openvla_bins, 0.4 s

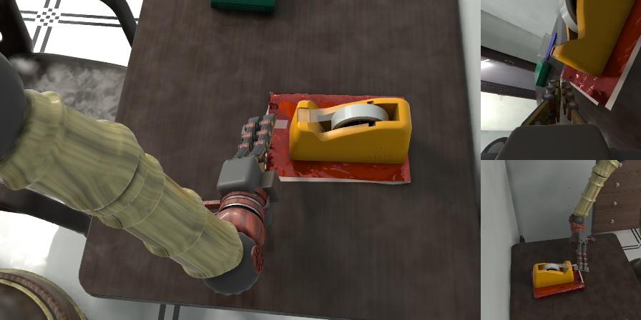R 37 -52 985, 18 -67 72, 37 73 58, 1. Camera 885, -1 -49 -87

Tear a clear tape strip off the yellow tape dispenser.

127 128 128 130 117 138 0
